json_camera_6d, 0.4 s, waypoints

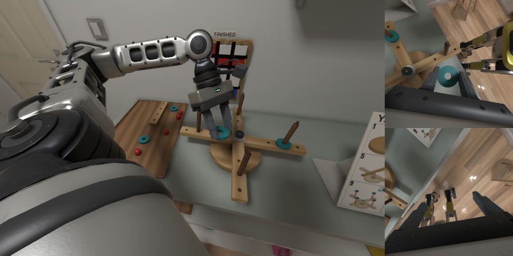R 361 160 129, 0 75 66, 65 50 -57, 110. L 79 6 371, 30 91 28, -80 40 -45, 45. Base. Head 49 41. Camera 474, 0 -75 -66
{"right": {"position": [0.361, 0.160, 0.129], "rotation": [0.757, -0.432, 0.490, 0.653, 0.500, -0.568], "gripper": 0.110}, "left": {"position": [0.079, 0.006, 0.371], "rotation": [0.525, 0.084, -0.847, -0.797, 0.399, -0.454], "gripper": 0.045}, "base": [0.000, 0.000, 0.000], "head": [0.859, 0.721]}

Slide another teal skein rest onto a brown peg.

{"right": {"position": [0.361, 0.160, 0.129], "rotation": [0.757, -0.432, 0.490, 0.653, 0.501, -0.568], "gripper": 0.110}, "left": {"position": [0.127, 0.014, 0.340], "rotation": [0.491, 0.094, -0.866, -0.823, 0.375, -0.426], "gripper": 0.036}, "base": [0.000, 0.000, 0.000], "head": [0.859, 0.721]}
